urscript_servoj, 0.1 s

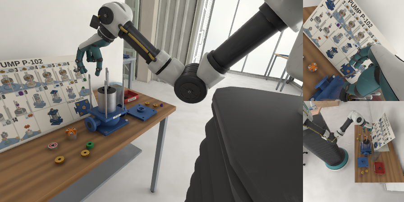R joints 27 18 101 15 -90 8, 547 -332 257, 1 1 -100, 100 -9 1, 41, tips 15 18 124, 24 75 125, 7 75 125, -10 40 66, -21 39 59. Torso joints 426. Base. Camera 211 210 435, 16 -90 -42, -97 -22 10
servoj([0.4658, 0.3113, 1.7596, 0.2560, -1.5629, 0.1330])
rq_move(145)
set_thumb([0.015, 0.018, 0.124])
set_index([0.024, 0.075, 0.125])
set_middle([0.007, 0.075, 0.125])
set_ring([-0.010, 0.040, 0.066])
set_little([-0.021, 0.039, 0.059])
set_torso([0.426])
set_base([0.000, 0.000, 0.0000])

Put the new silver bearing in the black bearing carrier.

servoj([0.4709, 0.1911, 1.6667, 0.1928, -1.4841, 0.0131])
rq_move(143)
set_little([-0.022, 0.039, 0.059])
set_base([0.000, 0.000, 0.0001])
